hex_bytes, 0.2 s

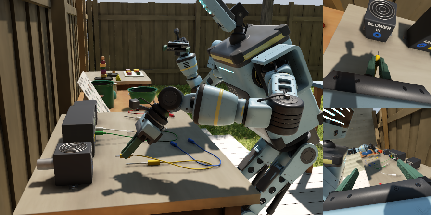R 73 124 1718, -19 7 -98, -98 -6 19, 110. L -104 366 896, -65 76 -10, -15 0 99, 12. Base. Camera 1281, 0 25 97, 100 0 0

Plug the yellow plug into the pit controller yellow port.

800800800800800800000892A077FC800800800FFF800800800
